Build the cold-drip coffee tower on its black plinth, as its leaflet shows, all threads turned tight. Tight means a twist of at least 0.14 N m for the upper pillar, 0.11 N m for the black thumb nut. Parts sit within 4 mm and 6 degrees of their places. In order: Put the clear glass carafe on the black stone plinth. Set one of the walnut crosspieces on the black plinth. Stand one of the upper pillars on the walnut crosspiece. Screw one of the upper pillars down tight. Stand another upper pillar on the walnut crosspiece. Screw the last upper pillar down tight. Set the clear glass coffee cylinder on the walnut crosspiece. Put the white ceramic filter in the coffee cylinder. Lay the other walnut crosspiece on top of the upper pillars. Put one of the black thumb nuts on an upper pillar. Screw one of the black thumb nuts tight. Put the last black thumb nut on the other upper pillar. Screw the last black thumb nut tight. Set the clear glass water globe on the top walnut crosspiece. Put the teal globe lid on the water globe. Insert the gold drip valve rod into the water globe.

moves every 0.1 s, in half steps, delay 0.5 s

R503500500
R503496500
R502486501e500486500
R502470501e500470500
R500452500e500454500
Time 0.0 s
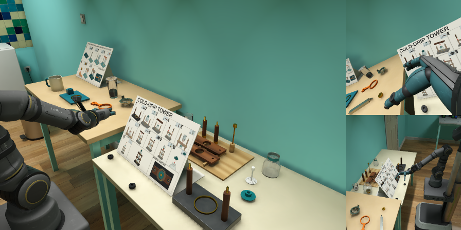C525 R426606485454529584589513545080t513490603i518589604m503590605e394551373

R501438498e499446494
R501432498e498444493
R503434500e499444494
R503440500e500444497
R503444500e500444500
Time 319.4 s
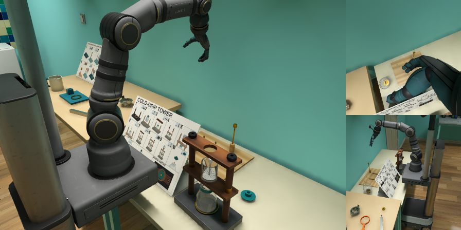C525 R524550504450564558577563497070t513498605i518581606m504580605e469519423

R467610565514436471500
R467612565516436472500
R467610565516436472500
R467610565517436470500
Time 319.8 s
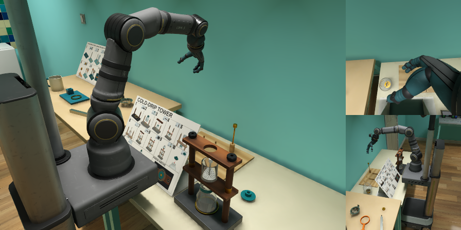C525 R519568515441569543581549533070t513498605i518581606m504580605e472520425

R467610565517436470500
R466610564517436470500
R466610564517436470500
R464610563516438472500
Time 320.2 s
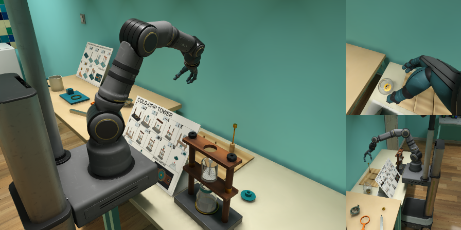C525 R513587525441576527570532564070t513498605i518581606m504580605e481524429

R466608556515442474500
R469606547514446475500
R474594533511458479500
R481576519507470485500
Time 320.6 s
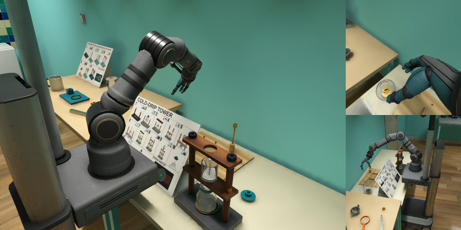C525 R508605535446583513545515588070t513498605i518581606m504580605e492534436

R487548508505482492500
R494524501502492497500
hold
hold
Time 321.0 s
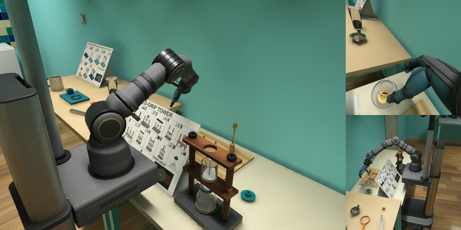C525 R503623544457590504515503599070t513498605i518581606m504580605e500549446

hold
hold
hold
hold
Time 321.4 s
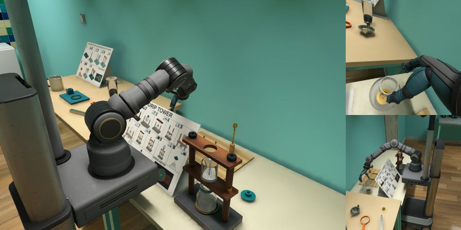C525 R501632546461592502505500600070t513498605i518581606m504580605e502556450

R501496498
hold
hold
R501498498
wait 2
R494516498
R489534498
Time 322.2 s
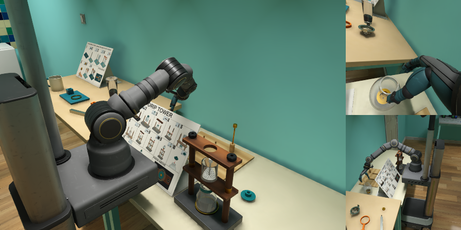C525 R501631546461592502505500600070t513498605i518581606m504580605e502556450

R484548499
R484548499
R481544500
R484538499
R488526500
hold
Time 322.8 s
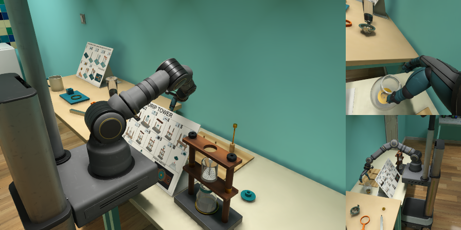C525 R500635545461592502505500600070t513498605i518581606m504580605e502557450

hold
hold
hold
Rt500504500i500496500m500495500
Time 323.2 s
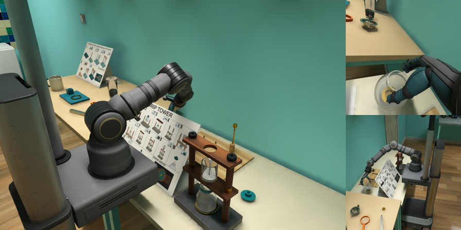C525 R497642546461592502505500600070t513498605i518581606m504580605e503561451

hold
Rt500504500i500496500
Rt500504500i500496500m500495500
Rt500504500i500496500m500495500
Ri500496500m500495500
Rt500504500i500496500m500495500
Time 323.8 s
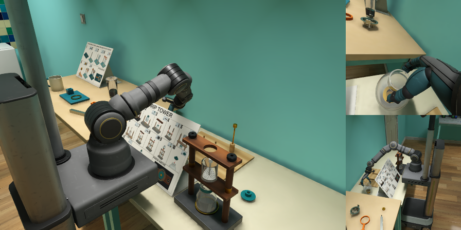C525 R496643546461592502505500600068t513499605i518580606m504579606e503562452

Ri500496500m500495500
Rt500504500i500496500m500495500
Rt500504500i500496500m500499500
Rt500499500i500496500
Rt500502500i500498500m500498500
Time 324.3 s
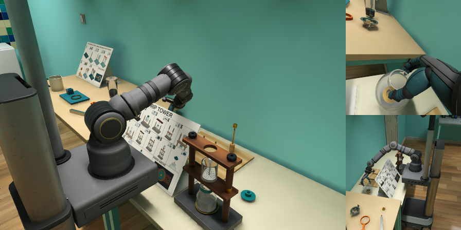C525 R496643546461592502505500600055t513505605i517573606m504571606e503562452

Rt500510499i500494499m500495499
Rt501518498i500490498m500493498
R501490498t501520497i500489498m500493498
R501474498t501521497i500487498m500491498
R501458498
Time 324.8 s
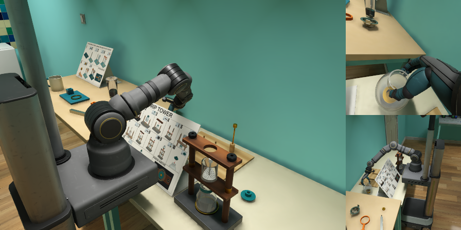C525 R496643546461592502505500600049t513507605i517569606m504568606e503562452

R501454498
R499462497
R499476497
hold
R500494500
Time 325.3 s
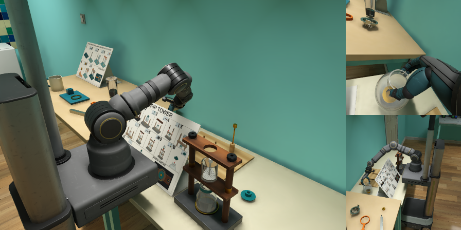C525 R496642546461592502505500600045t513509604i518567605m504567605e503561451

hold
hold
hold
R504472486500502500500
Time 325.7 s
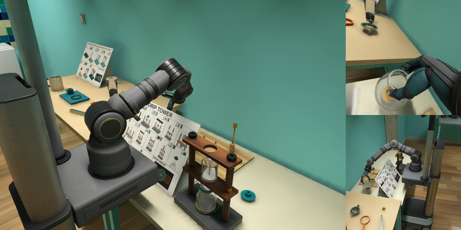C525 R496636545461592502505500600045t513509605i518567605m504567605e502557450

R510444470500504500500
R513410454500508500500
R515390443500510500500e488420430
R517380437500512500500e478414424
R518376435500510500500
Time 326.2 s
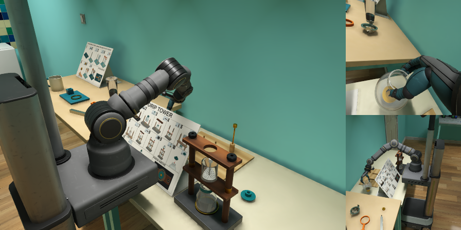C525 R496635546461592502505500600045t513509605i518567605m504567605e502557450

R519374434500510500500
R519372434499510502500
R518372433499512502500
R516372434499512502500
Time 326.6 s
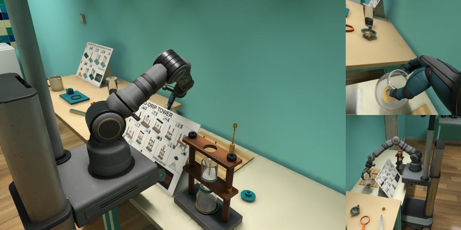C525 R498624540461592503509500600045t513509605i518567605m504567605e501547443

R518372435497512501500
R518374435497510501500
R519374434500510500500
R520376429500510500500
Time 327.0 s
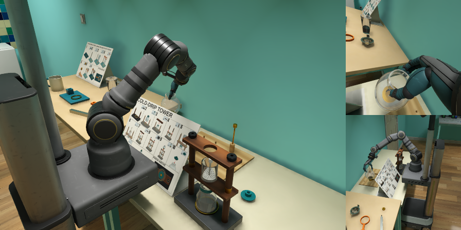C525 R501604529462592506515500599045t513509605i518567605m504567605e495534430

R522384419500512500500
R525396407499512502500
R530420391499512502500
R534442379499512502500t502520497i499488498
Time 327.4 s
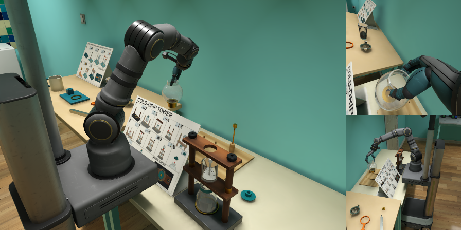C525 R504583519462592508522501598045t513509605i518567605m504567605e484524421

R536466371499512502500
R537480366500510500500
R539488363500510500500
R540494361500510500500
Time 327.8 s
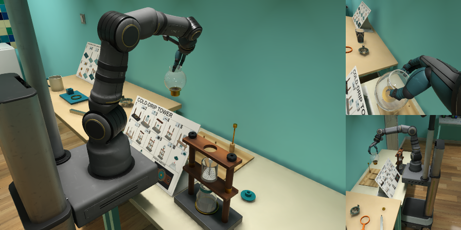C525 R507565506463592510529501596045t513509605i518567605m504567605e467518417

R538498360500510500500
R538502360500510500500
R539506359500512500500e518498488
R541510360499512502500e528496480
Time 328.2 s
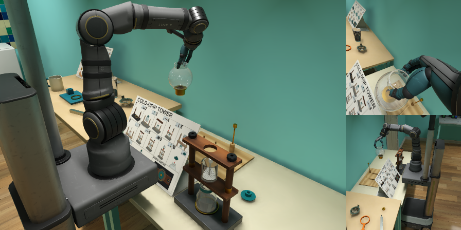C525 R512558486464592512535502594045t513508605i517567605m503566605e451517425

R540516361499512502500
R539520363497510501500
R538524365498510499500
R538528365498510499500
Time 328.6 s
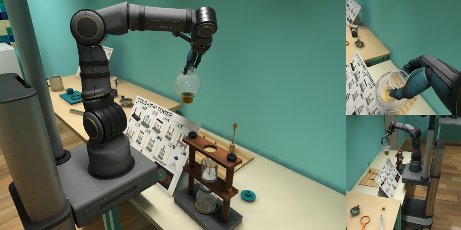C525 R518557464465592515541501591045t514508605i517567605m503566605e449517425

R537532369500512500500
R534536379499510502500
R526544409497510501500
R515548443
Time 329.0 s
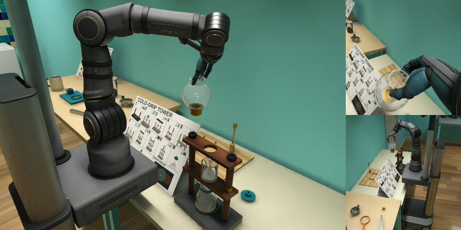C525 R525560442465592517547501588045t514508605i517567605m503566605e454516421

R507536474498504499500
hold
R501506498
hold
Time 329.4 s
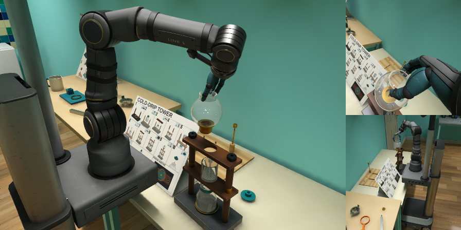C525 R531565420467592519552501585045t514508605i517567605m503566605e461517412

Rt500520497
hold
hold
hold
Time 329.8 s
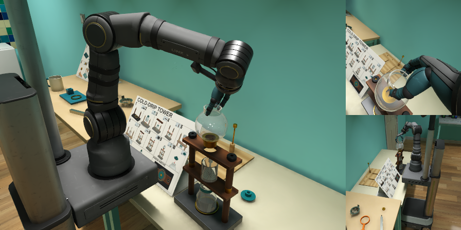C525 R533571413467592519555502584045t514508605i517567605m503566605e464517408

R502498504
hold
hold
hold
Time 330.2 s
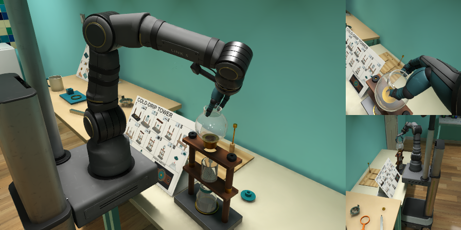C525 R533572413467593519555502584045t513508605i517567605m503566605e464517408

hold
R502500501
R502502501
R503504502
R502508501
R502510501
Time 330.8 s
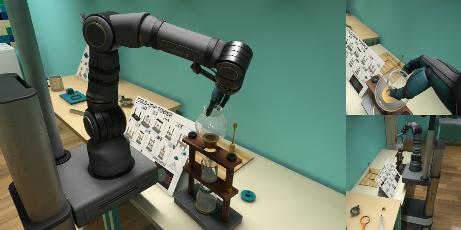C525 R533572413467593519555502584045t513508605i517567605m503566605e464517408

R502512501
R502514501498500499500
R502514501
R500514500
R500512500
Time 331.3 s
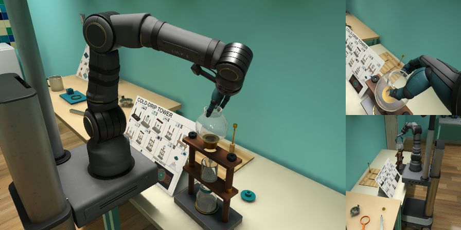C525 R533573413467593519555502584045t513508605i517567605m503566605e464517408

R502512501
R502514501
R502514501
R500514500
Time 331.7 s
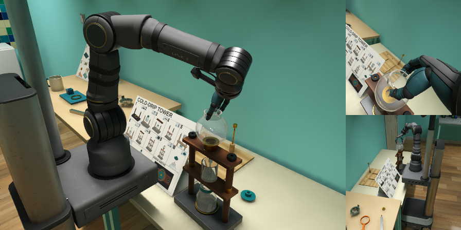C525 R533575413468593519555502584045t513508605i517567605m503566605e464517408

R502512501
R502512501
R502512501
R502510501
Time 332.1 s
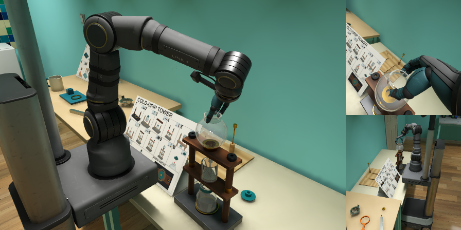C525 R533577413468593519555502584045t513508605i517567605m503566605e465517407

R500506500
hold
R502498501
hold
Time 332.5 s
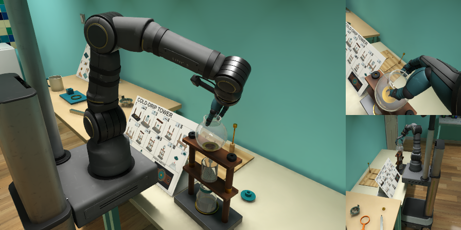C525 R533580413468593519555502584045t513508605i517567605m503566605e465518407

hold
Rt499521497i500488499m501492499
hold
hold
R500500500t501514499i500491499m500494499
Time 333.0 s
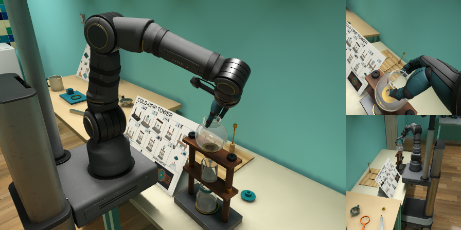C525 R533581413468593519555502584045t513508605i517567605m504566605e465518407

Rt501504500i500498500m500498500
Rt501499500i500501500m500501500
R502496501t501499500i500502500
R507476497t500499500i499502500m500502500
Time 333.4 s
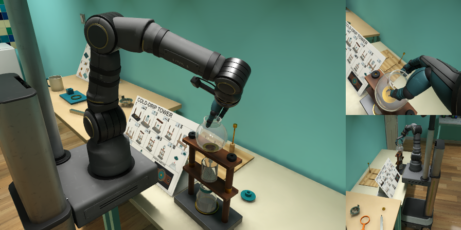C525 R533580413468593519555502584045t512509604i518567605m504567606e465518407

R517454489500504500500t500498500i499502500m500503500
R531440467499516502500t500494500i500506500m500508500
R546440444497530501500i500508500m500509500
R561444421496544502500t501497500m499506499
R572448404494554501500
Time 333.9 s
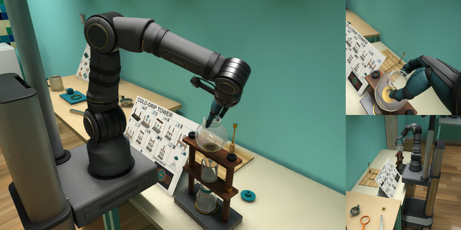C525 R533580413468593519555502584049t512506604i518568606m504568606e465518407

R578450398493558503500
R579452394493562503500
R580452395493562503500
R582452396494564501500
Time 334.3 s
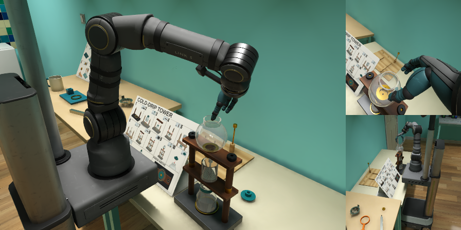C525 R538571408469593521563503578062t512501605i517576606m504576606e466518405

R589456410493566500500
R600462434493568500500
R613472473492570502500
R618486513492570502500
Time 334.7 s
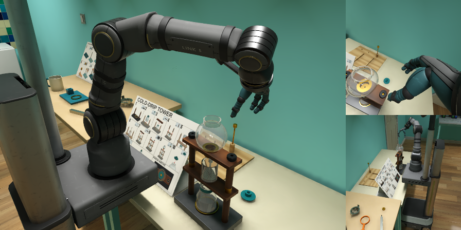C525 R549564393475593526582506557063t513501605i517577606m503577605e471521399

R611510546492570502500
R591536566493570500500
R556566575493570500500
R525592576493568500500
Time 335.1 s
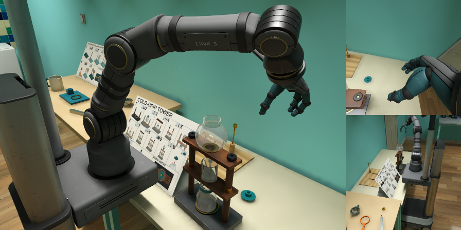C525 R565556377485594531598509519063t513501605i517577606m503577605e479526393

R498612573493566500500
R483620570492564502500
R477624568492562502500
R477624568492562502500
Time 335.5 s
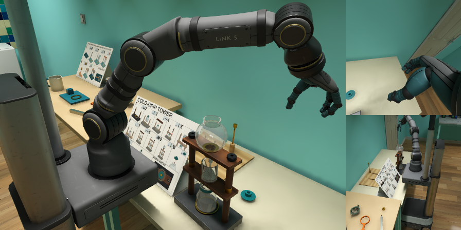C525 R583558383496595531597511480063t513501605i517577606m503577605e487528397

R477624568493562500500
R477624568494562501500e524512547
R477622568494562501500
R478622567494562501500
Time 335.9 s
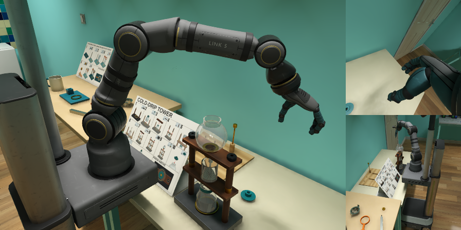C525 R583576395506596527583511445063t513501605i517577606m503577605e481523408

R478624567492562502500
R480624568492564502500
R480624568492564502500
R480622568494564501500
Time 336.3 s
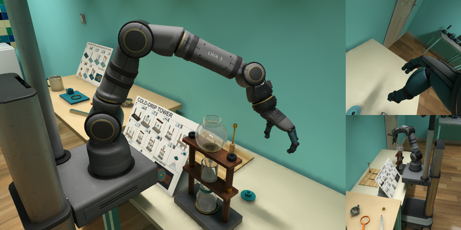C525 R580597406513597520559509420063t513501605i517577606m503577605e482523416

R479624565494562501500
R479624565494562501500
R482622557494556501500
R486614548494550501500e551608535
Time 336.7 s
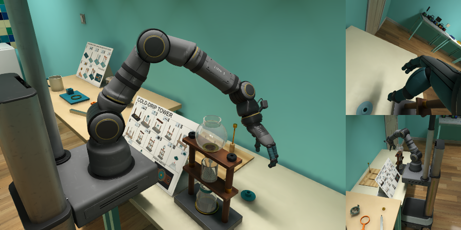C525 R577614415516598512532507406063t513501605i517577606m503577605e490529426

R491598532496538502500
R498580518497528501500
R500550507
R501526503500508500500
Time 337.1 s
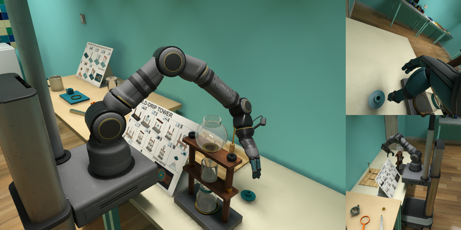C525 R573635425518598503497503400063t513501605i517577606m503577605e500543438

hold
hold
hold
hold
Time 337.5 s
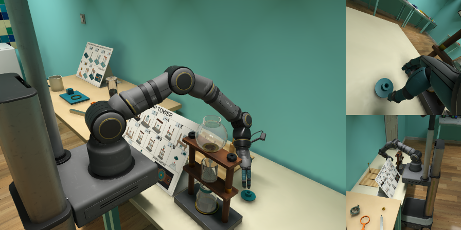C525 R572653432517598495471500404063t513501605i517577606m503577605e508559443

R504516498t500505500i500496500m500495500
R509536497t500510500i500490500
R510548495t500505500m500495500
R510548495t500504500i501496500m500495500
R509544497t500503500i501498500m500495500
